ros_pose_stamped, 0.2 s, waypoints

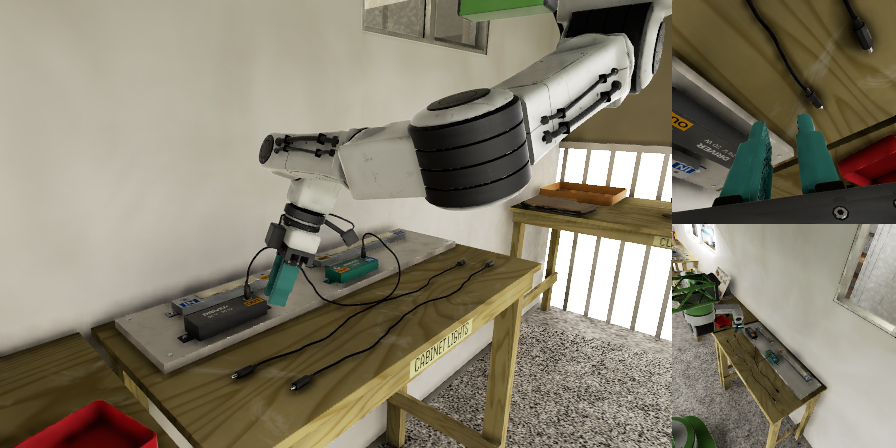R 727 276 116, 20 30 -93, -84 54 0, 24. Base. Camera 245 740 416, 59 -77 -26, -79 -61 0
pose: {position: {x: 0.7272, y: 0.2755, z: 0.1164}, orientation: {x: -0.471, y: 0.862, z: 0.088, w: 0.162}}
gripper: {position: 0.0243}
base: {forward: 0.0000, left: 0.0000, turn_left: 0.000}

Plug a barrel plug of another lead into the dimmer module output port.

pose: {position: {x: 0.7249, y: 0.3001, z: 0.0969}, orientation: {x: -0.552, y: 0.811, z: 0.111, w: 0.160}}
base: {forward: 0.0000, left: -0.0001, turn_left: 0.000}
